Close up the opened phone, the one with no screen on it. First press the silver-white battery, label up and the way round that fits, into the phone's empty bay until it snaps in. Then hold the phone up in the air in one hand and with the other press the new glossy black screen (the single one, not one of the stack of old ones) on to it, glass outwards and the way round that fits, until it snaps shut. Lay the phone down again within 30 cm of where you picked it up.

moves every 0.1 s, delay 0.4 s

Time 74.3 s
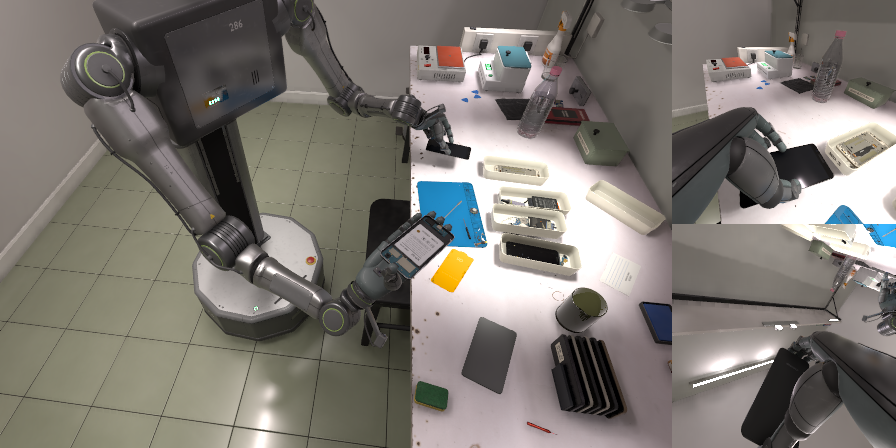C551 R538640351526404491572513568114t518475640i525638641m505637642r485637637l467627619e432680385 L596698500551580469454495411032t518478648i518410649m508446575r488449567l474450560e511689557

L494453448497527502500
L494454448497527502500
L494455448497527502500
L494456448497527502500
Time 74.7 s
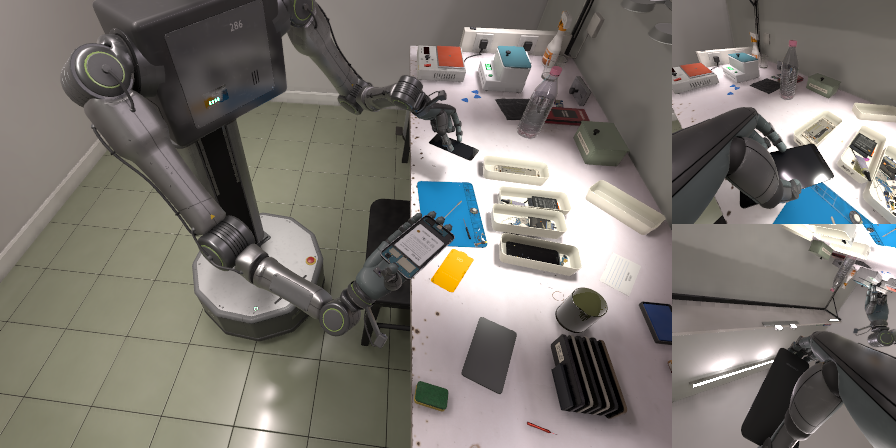C551 R539639351526404491572513568114t518475640i525638641m505637642r485637637l467627619e432680385 L594685486541580456434492425032t518478648i518410649m508446575r488449567l474450560e522684554

L494458448497527503500
L495459448497526503500
L495461447497526503500
L495462447496526502500
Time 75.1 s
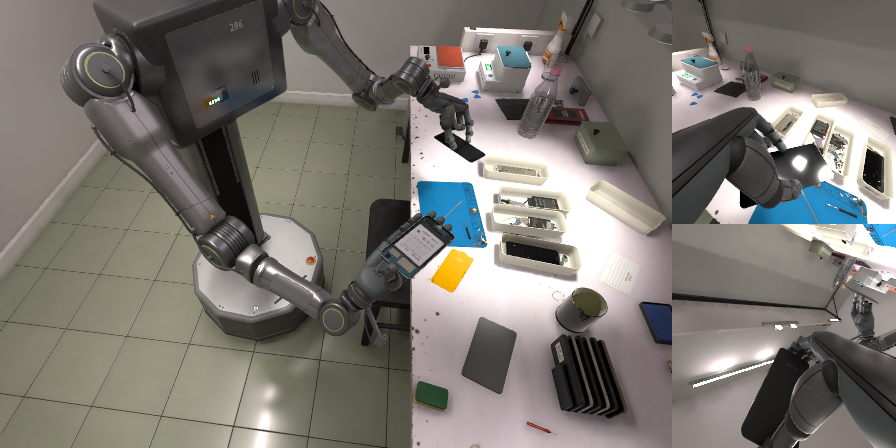C551 R539640351526404491572513568114t518475640i525638641m505637642r485637637l467627619e432680385 L592672470525579444416489447032t518478648i518410649m508446575r488449567l474450560e535677549

L495464446496527502500
L495465446496527502500
L495467446497527502500
L495468446497526503500
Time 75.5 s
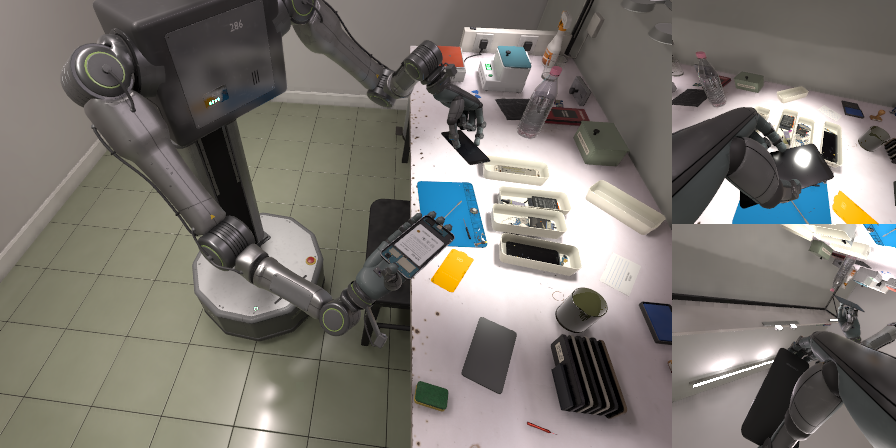C551 R539640351526404491572513568114t518475640i525638641m505637642r485637637l467627619e432680385 L590660453506578438405485473032t518478648i518410649m508446575r488449567l474450560e546669541

L495470445497526503500
L495471445496526503500
L494472445496526502500
L494474444496526502500
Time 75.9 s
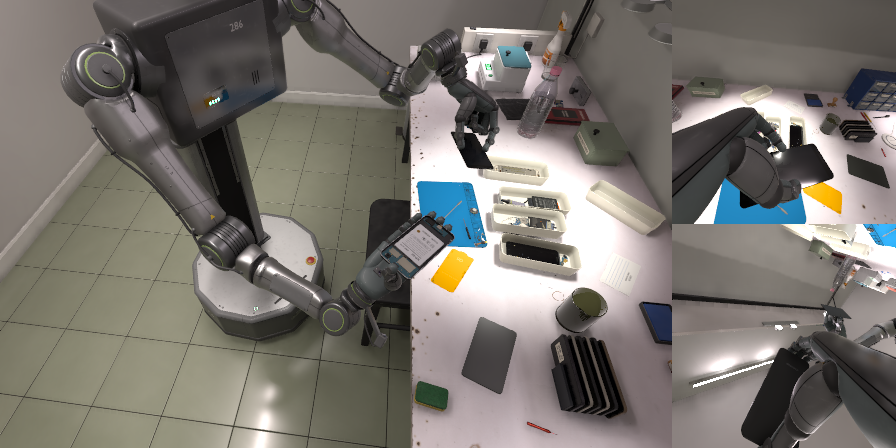C551 R539640351526404491572513568114t518475640i525638641m505637642r485637637l467627619e432681385 L588649437486576437402483501032t518478648i518410649m508446575r488449567l474450560e554662530

L494475444497526502500
L494477443497526502500
L494479444497525502500
L491482444497524502500
